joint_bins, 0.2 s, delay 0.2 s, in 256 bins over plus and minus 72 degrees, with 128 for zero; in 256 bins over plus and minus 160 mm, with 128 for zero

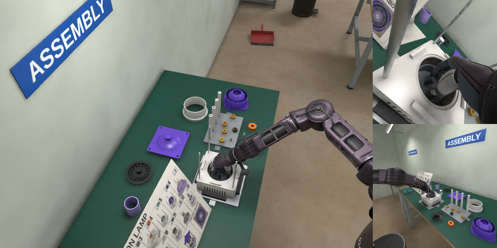R joints 92 56 -120 91 58 -32 52, 566 -276 49, 1 1 -100, 99 11 1, 22, tips 13 22 104, 20 57 105, 6 57 105, -8 34 55, -18 34 49. Torso joints 646. Base. Camera 452 411 1124, 23 -63 -74, -95 -30 -3

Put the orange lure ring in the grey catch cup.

134 130 129 131 134 123 123 117 128 120 128 128 136 128 128 136 128 128 128 128 128 128 128 128 128 128 128
